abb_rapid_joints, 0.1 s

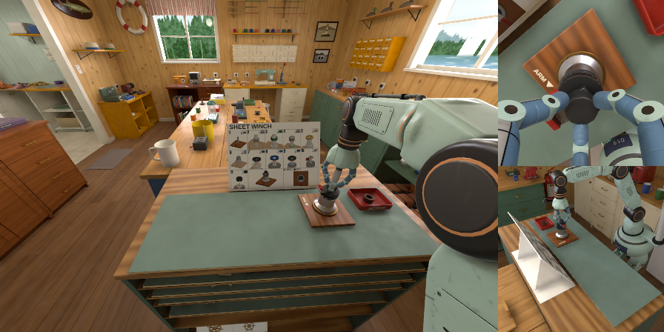R joints 12 15 74 2 79 142, 501 -104 144, 1 0 -100, -90 -43 0, 30, tips 0 -23 146, 20 11 146, -21 11 146. Torso joints 155. Base. Head -2 34. Camera 71 206 523, 82 -3 -57, -4 -100 0
MoveAbsJ [12.4,15.1,74.1,2.3,79.3,141.6], vmax, fine, tool0;
g_MoveTo 29.9;
Set_thumb [0.0,-22.6,146.4];
Set_index [19.7,11.4,146.3];
Set_middle [-20.6,11.3,146.1];
Set_torso [155.0];
Set_base [0.0,0.0,0.0];
Set_head [-2.3,34.5];

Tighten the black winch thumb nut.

MoveAbsJ [12.6,15.0,74.1,2.7,79.4,165.9], vmax, fine, tool0;
g_MoveTo 14.9;
Set_thumb [0.0,-11.6,142.4];
Set_index [6.7,4.4,140.3];
Set_middle [-7.6,3.3,140.1];
Set_base [0.0,0.1,0.0];
